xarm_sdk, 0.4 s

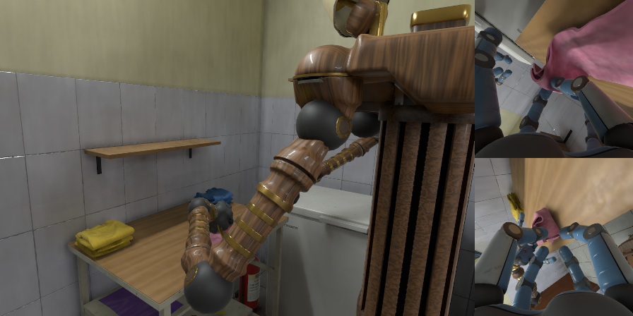R 490 -252 123, 58 60 -55, -81 32 -50, 36, tips 0 -28 179, 28 0 179, 0 28 179, -28 0 179. L 572 -51 91, 16 -85 -50, 0 51 -86, 4, tips 0 7 178, 115 0 177, 0 -17 180, -115 0 177. Base. Camera -132 897 592, 56 -81 -17, -82 -58 3
right.set_servo_cartesian([490.5, -251.9, 123.2, -138.0, 41.7, -80.5])
right.set_gripper_position(155)
right.move_thumb(0.0, -27.8, 178.8)
right.move_index(27.6, 0.2, 179.0)
right.move_middle(0.2, 27.6, 179.0)
right.move_ring(-27.7, 0.4, 178.9)
left.set_servo_cartesian([571.5, -51.3, 90.8, -120.4, 4.9, -172.0])
left.set_gripper_position(15)
left.move_thumb(0.0, 6.6, 177.6)
left.move_index(115.4, -0.1, 177.0)
left.move_middle(0.4, -16.5, 180.2)
left.move_ring(-115.4, 0.2, 176.8)
base.move(0.0, 0.0, 0.0)

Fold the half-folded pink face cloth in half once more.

right.set_servo_cartesian([501.8, -220.0, 134.8, -129.1, 42.5, -63.4])
right.set_gripper_position(156)
right.move_thumb(0.0, -27.6, 178.1)
right.move_index(28.2, 0.2, 179.1)
right.move_middle(0.2, 27.6, 179.3)
right.move_ring(-28.3, 0.4, 179.1)
left.set_servo_cartesian([571.7, -60.8, 96.3, -113.1, 3.5, -172.9])
left.set_gripper_position(0)
left.move_thumb(0.0, 0.2, 174.6)
left.move_index(115.0, -0.2, 177.1)
left.move_middle(-0.4, -1.4, 171.6)
left.move_ring(-116.0, 0.2, 176.9)
